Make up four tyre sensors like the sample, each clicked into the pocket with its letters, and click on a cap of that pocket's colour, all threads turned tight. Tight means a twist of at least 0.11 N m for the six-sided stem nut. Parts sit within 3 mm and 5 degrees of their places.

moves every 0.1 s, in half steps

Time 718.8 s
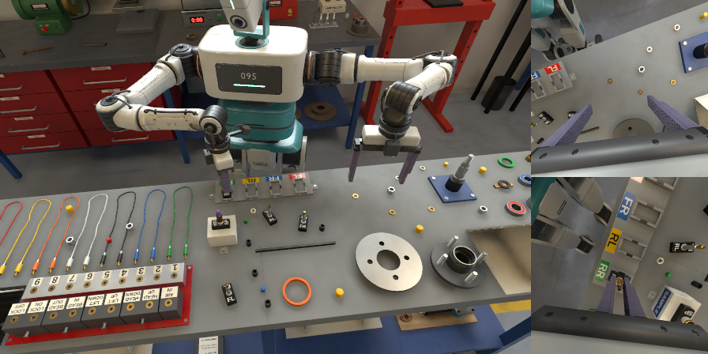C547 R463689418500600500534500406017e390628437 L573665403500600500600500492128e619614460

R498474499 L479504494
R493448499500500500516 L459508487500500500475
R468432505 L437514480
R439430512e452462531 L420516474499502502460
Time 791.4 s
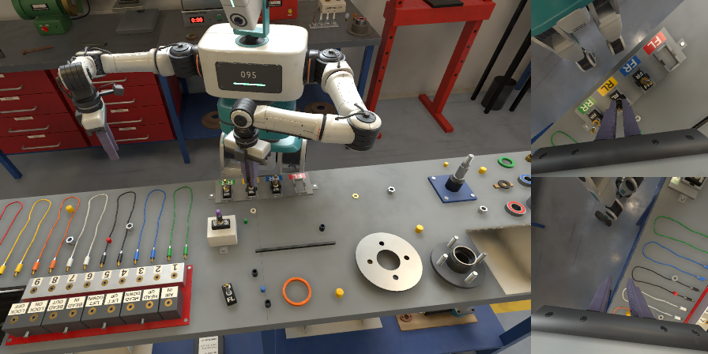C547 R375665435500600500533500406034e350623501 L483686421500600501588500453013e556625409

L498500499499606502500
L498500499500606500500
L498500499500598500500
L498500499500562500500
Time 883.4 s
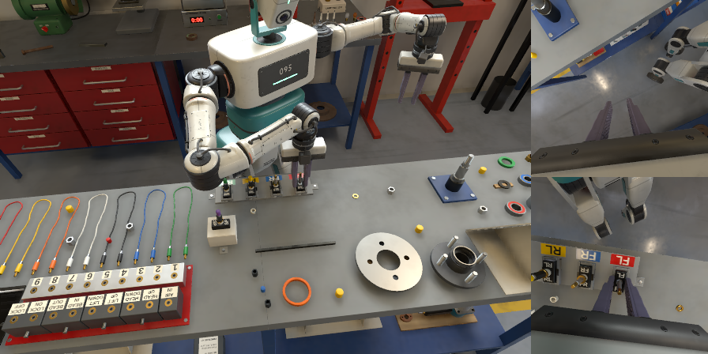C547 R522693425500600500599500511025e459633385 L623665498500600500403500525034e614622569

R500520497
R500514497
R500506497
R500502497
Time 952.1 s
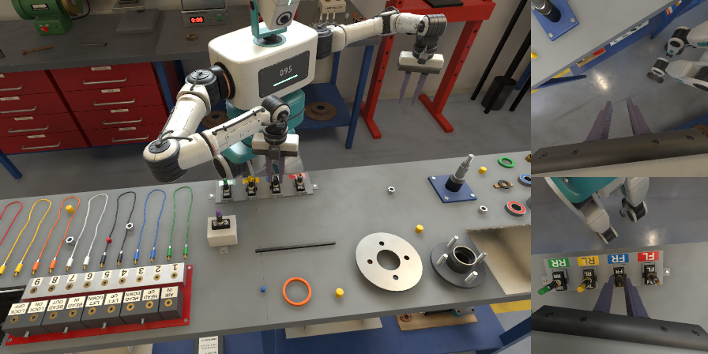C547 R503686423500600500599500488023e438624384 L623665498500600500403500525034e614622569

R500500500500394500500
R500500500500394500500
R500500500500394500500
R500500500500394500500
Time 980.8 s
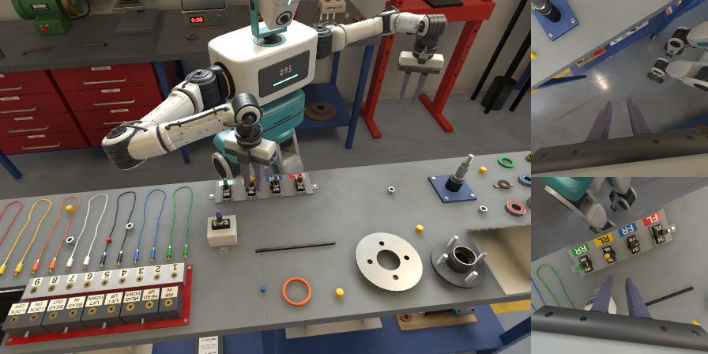C547 R484673403501600500591499459029e413621392 L623665498500600500403500525034e614622569

R422504432499486502500
R412504440499486502500
R406504455499486502500
R400504468499486502500
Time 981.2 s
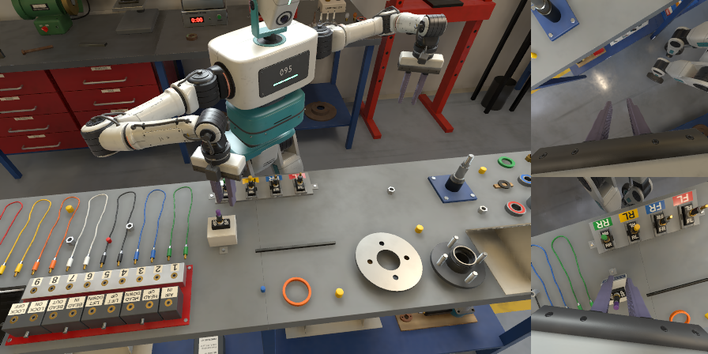C547 R467674392501600500595499468029e395623405 L623665498500600500403500525034e614622569

R396504476499484502500
R395504480499486502500
R394504481499486502500e448508581
R395504480499486502500e457512576
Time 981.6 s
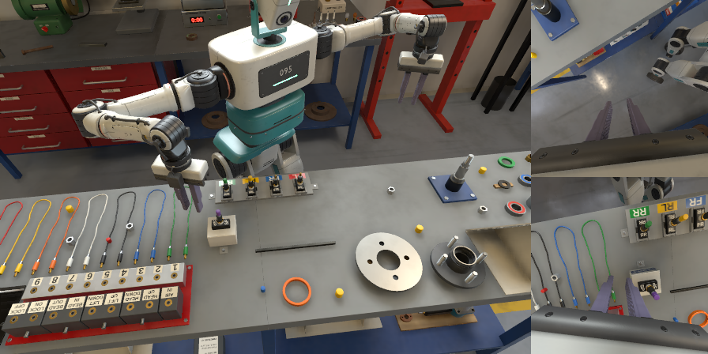C547 R441675387501600500598499480029e380624425 L623665498500600500403500525034e614622569

R395504480500486503500e466508570
R395504480502486501500e476506568
R395504480500486500500e480490563 Le499498502
R395504480499486502500
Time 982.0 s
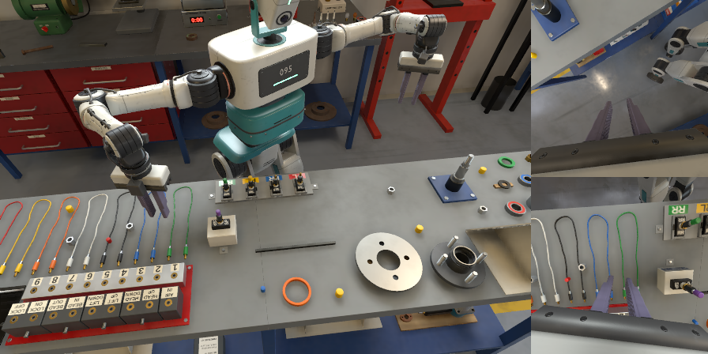C547 R418675383501600500600499490029e374624440 L623665498500600500403500525034e614622569

R395504480497486503500
R395504480499486502500e493486538
R395504480500486503500e496476527
R397506481499486502500e498484519
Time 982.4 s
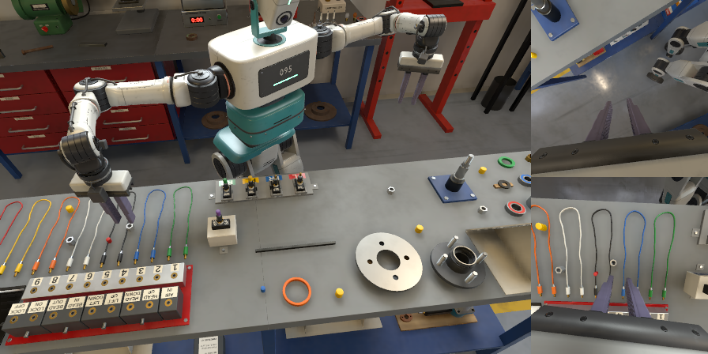C547 R395676379501600501600499501029e372621449 L623665498500600500403500525034e614622569

R404522482499484502500e498496512
R416540483499484502500e499502504
R446558487499488502500e499508504
R475564493499492502500e499510504
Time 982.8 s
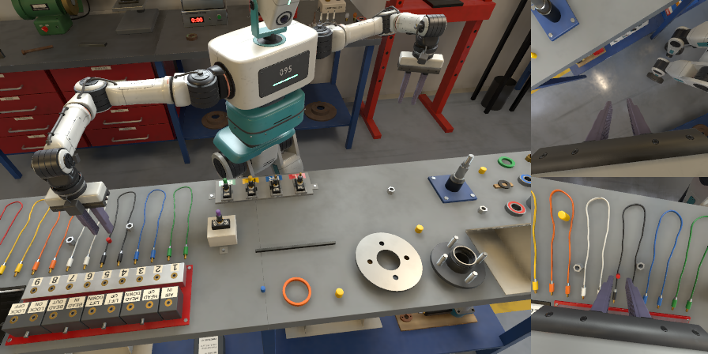C547 R379686376501600501599499511029e372621450 L623665498500600500403500525034e614622569

R493544497
R500520497
R503506500
hold
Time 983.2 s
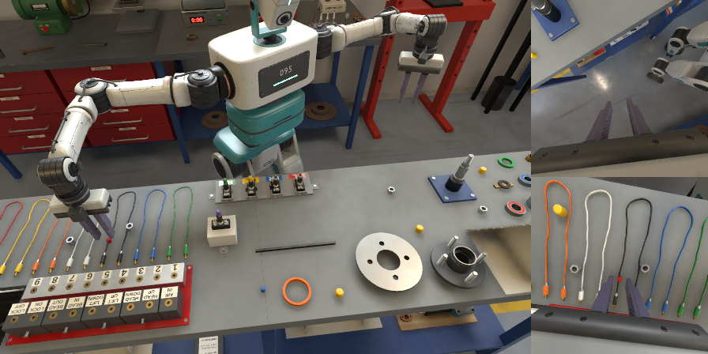C547 R379691376500600500599500512029e372622450 L623665498500600500403500525034e614622569

hold
hold
R500516500
R500530500
R501528498
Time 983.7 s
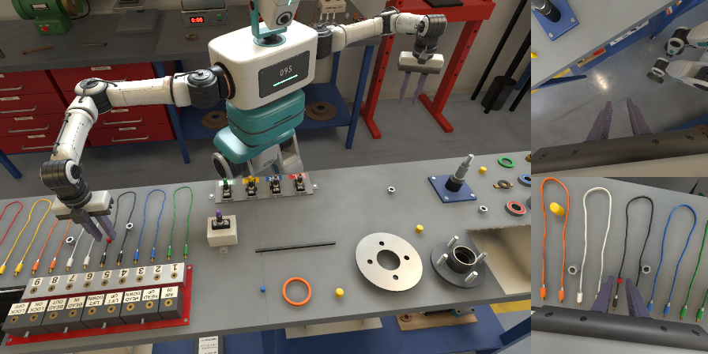C547 R379694376500600500599500512029e372622450 L623665498500600500403500525034e614622569

R501518498
hold
hold
R500500500500500500472
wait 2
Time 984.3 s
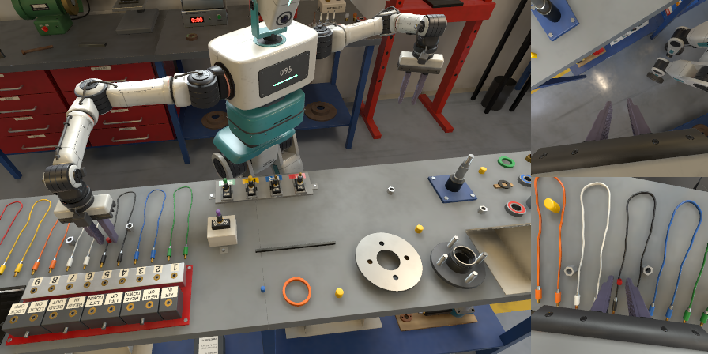C547 R379696376500600500599500512029e372622450 L623665498500600500403500525034e614622569

hold
hold
hold
hold
hold
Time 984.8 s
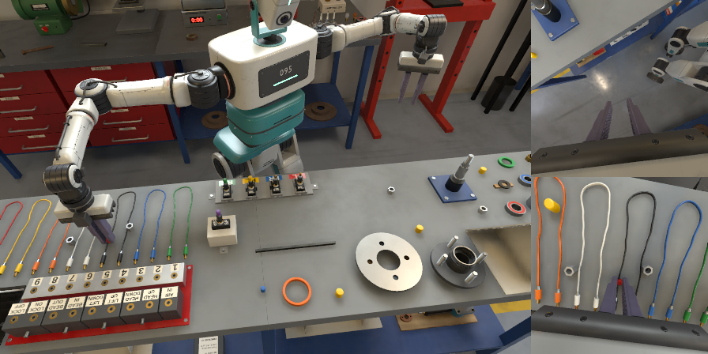C547 R379696376500600500599500512012e372622450 L623665498500600500403500525034e614622569

R504476501
R513452503
R539444509
R568450514e500498500
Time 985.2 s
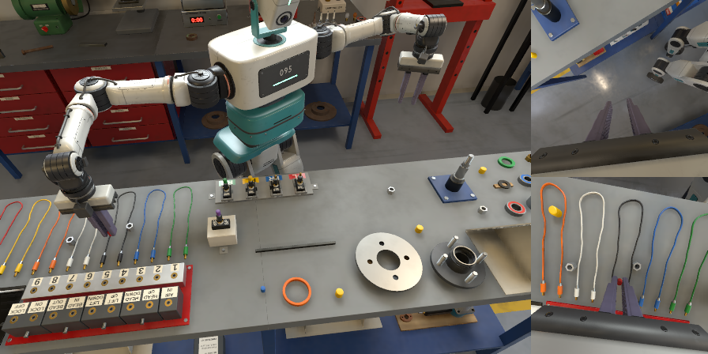C547 R385687377500600500599500512012e372621451 L623665498500600500403500525034e614622569

R587466516e501504493
R599484518
R603492519
R603492519
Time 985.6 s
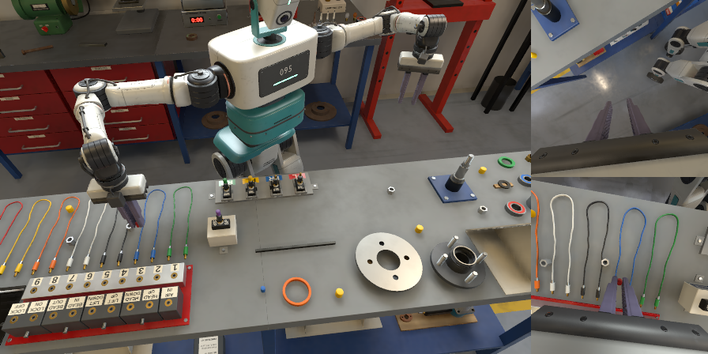C547 R404683380499600500599501512012e372621448 L623665498500600500403500525034e614622569

R604492517
R601492518e511504455
R600492519e514508447
R603490519e520506437
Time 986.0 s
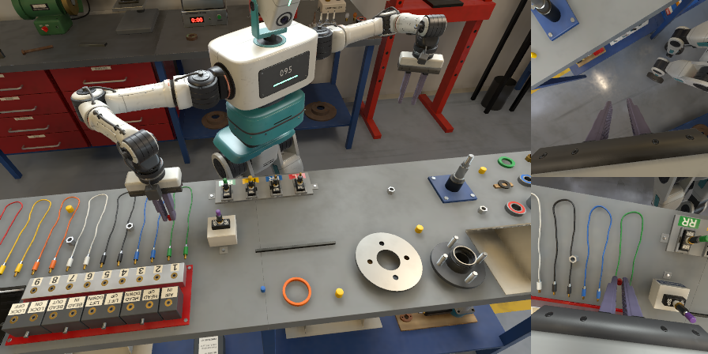C547 R426681384499600500599501512012e375621438 L623665498500600500403500525034e614622569

R604490517e528506427
R601492518
R601492518
R602492520
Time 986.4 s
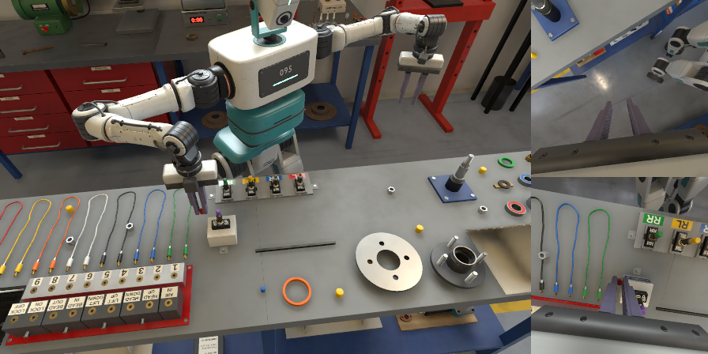C547 R452679388500600500599500512012e383623421 L623665498500600500403500525034e614622569

R602492520
R600492522
R599492531
R595492538e585502430
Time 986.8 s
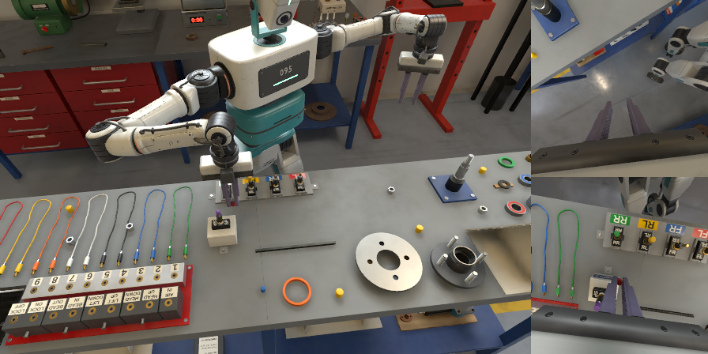C547 R474677394500600500599500512012e398624402 L623665498500600500403500525034e614622569

R592492546e587496437
R588492553e594494444 Le501504498
R587492555
R586490556
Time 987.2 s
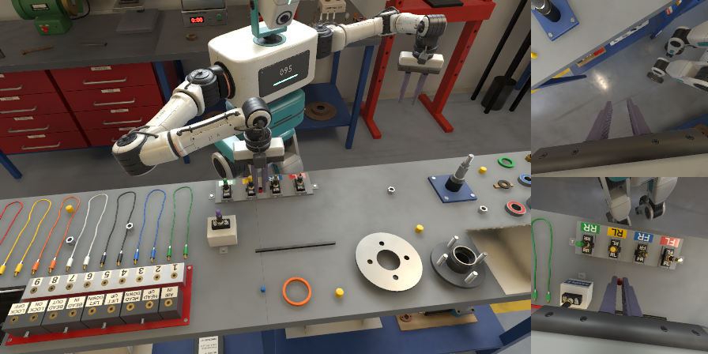C547 R493675406500600500599500512012e419624389 L623665498500600500403500525034e614622569

R587490558
R587492558
R587492558
R584494555e608484497
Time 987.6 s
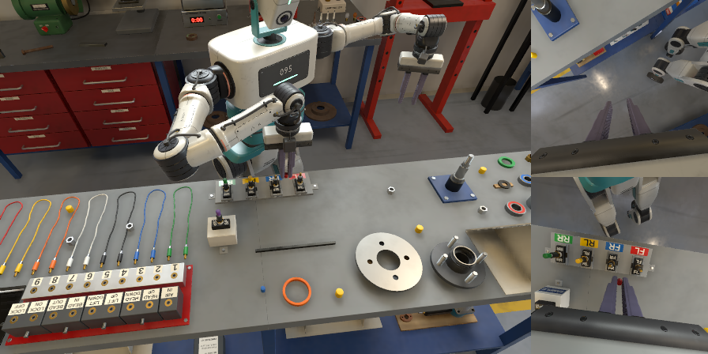C547 R513673418499600500599501512012e445622383 L623665498500600500403500525034e614622569

R570504547
R554516536
R531516519
R511510506
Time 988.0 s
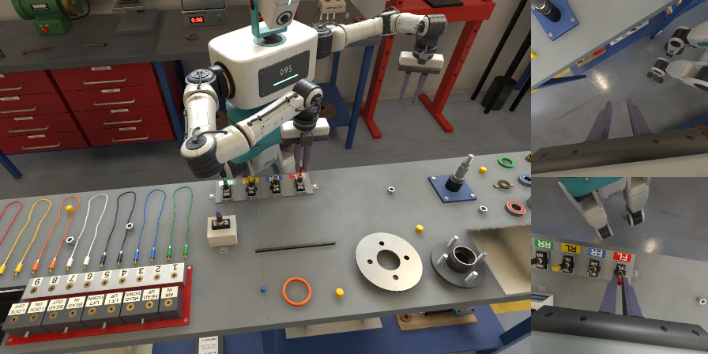C547 R522675424500600500599500512012e460622384 L623665498500600500403500525034e614622569

R502506501
hold
hold
hold
R498504499
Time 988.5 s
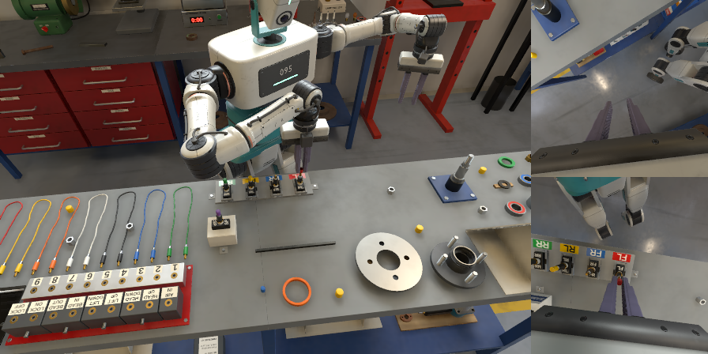C547 R523676425500600500599500512012e460622384 L623665498500600500403500525034e614622569

R498508499
R500514500
R500520500
R500522500
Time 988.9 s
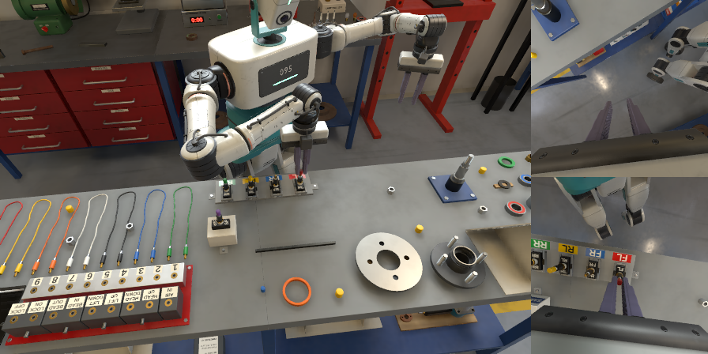C547 R522679425500600500599500512012e460624384 L623665498500600500403500525034e614622569

R498520499
R500516497
R500518497
hold
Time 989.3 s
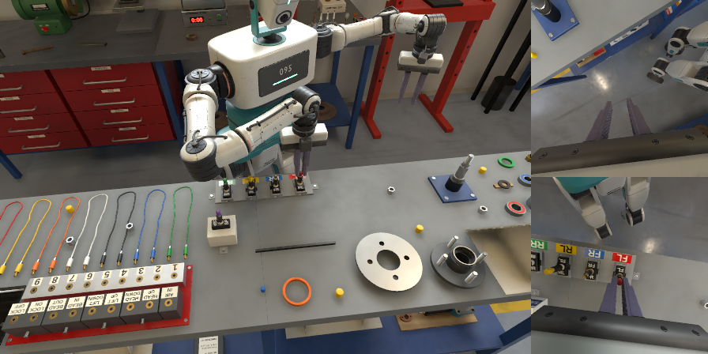C547 R522681425501600500599499512012e460625384 L623665498500600500403500525034e614622569

hold
R500512497
R500506497
R500502497
R500498497
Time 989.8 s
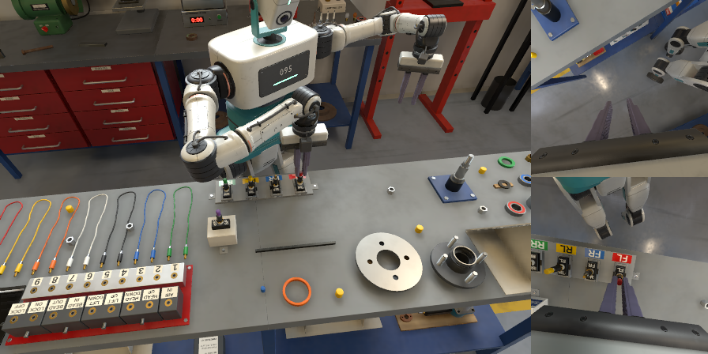C547 R522681425500600501599500512012e460625384 L623665498500600500403500525034e614622569

hold
hold
R500498497499500502511
hold
hold
